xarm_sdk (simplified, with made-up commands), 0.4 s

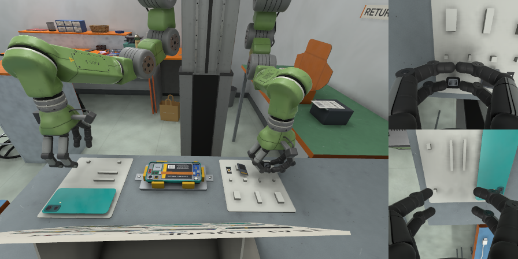R 476 -393 83, 0 0 -100, 100 0 0, 64, tips 18 -40 142, 18 40 142, -18 40 142, -18 -40 142. L 471 168 32, 7 5 -100, 1 -100 -5, 0, tips 18 10 128, 18 -5 127, -18 -17 131, -18 18 131. Base. Camera 861 -71 440, -82 2 -57, 0 100 3
right.set_servo_cartesian([476.3, -393.4, 83.4, 180.0, -0.1, 90.2])
right.set_gripper_position(433)
right.move_thumb(18.4, -40.0, 142.3)
right.move_index(18.4, 40.2, 141.9)
right.move_middle(-18.4, 40.2, 141.8)
right.move_ring(-18.4, -40.4, 142.1)
left.set_servo_cartesian([471.2, 168.0, 32.2, -177.0, -4.2, 0.4])
left.set_gripper_position(0)
left.move_thumb(18.4, 10.2, 127.8)
left.move_index(18.4, -5.3, 126.6)
left.move_middle(-18.4, -17.3, 131.1)
left.move_ring(-18.4, 17.5, 131.1)
base.move(0.0, 0.0, 0.0)

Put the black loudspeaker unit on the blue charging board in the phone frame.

right.set_servo_cartesian([476.5, -393.3, 83.5, 180.0, -0.1, 90.2])
right.set_gripper_position(435)
right.move_thumb(18.4, -39.9, 142.0)
right.move_index(18.4, 40.0, 141.9)
right.move_middle(-18.4, 40.0, 141.9)
right.move_ring(-18.4, -40.7, 142.2)
left.set_servo_cartesian([471.0, 168.0, 34.1, -176.6, -5.1, 2.4])
left.move_thumb(18.4, 10.4, 128.5)
left.move_index(18.4, -4.7, 126.8)
left.move_middle(-18.4, -6.4, 125.8)
left.move_ring(-18.4, 6.6, 125.8)
base.move(0.2, 0.1, 0.0)
